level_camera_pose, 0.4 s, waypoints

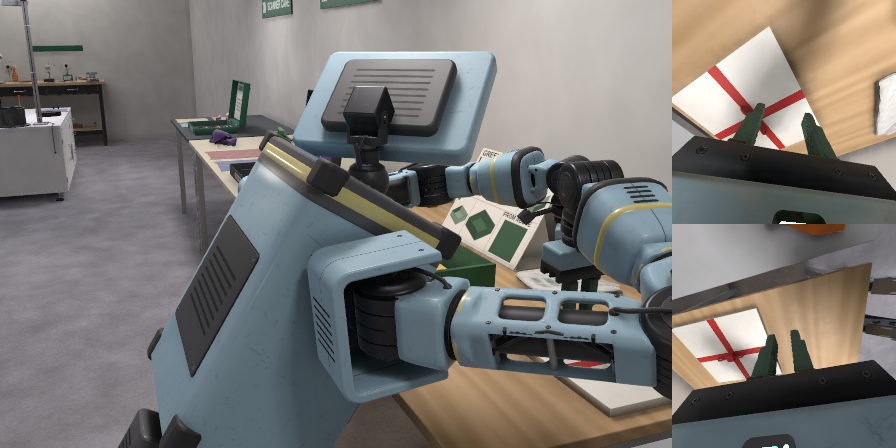R 364 408 915, 3 100 9, -95 5 -30, 20. L 460 458 1203, 10 99 2, 40 -6 91, 53. Base. Camera 1404, 0 27 96, 100 1 0
R591602479503600509405505470020 L615614551510599502540494591053 B500500500

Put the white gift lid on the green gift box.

R591602479502600509405505469020 L626625538511599504497497600053
